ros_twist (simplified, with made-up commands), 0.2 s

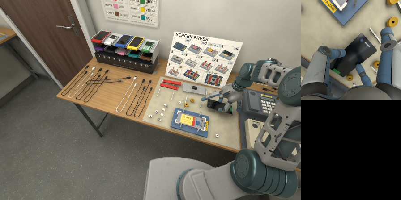R 511 -180 48, 2 8 -100, 99 -16 0, 47, tips 0 -33 157, 106 0 151, 0 34 158, -102 0 154. Base. Camera 13 173 691, 59 8 -80, 13 -99 0

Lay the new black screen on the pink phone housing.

twist: {linear: {x: -0.042, y: 0.063, z: 0.127}, angular: {x: -0.03, y: 0.03, z: 0.94}}
gripper: {position: 0.032}
thumb: {thumb_x: 0.000, thumb_y: 0.000, thumb_z: 0.000}
index: {index_x: -0.030, index_y: 0.000, index_z: 0.013}
middle: {middle_x: 0.000, middle_y: 0.000, middle_z: 0.000}
ring: {ring_x: 0.007, ring_y: 0.000, ring_z: 0.003}
cmd_vel: {linear: {x: 0.000, y: 0.000}, angular: {z: 0.00}}
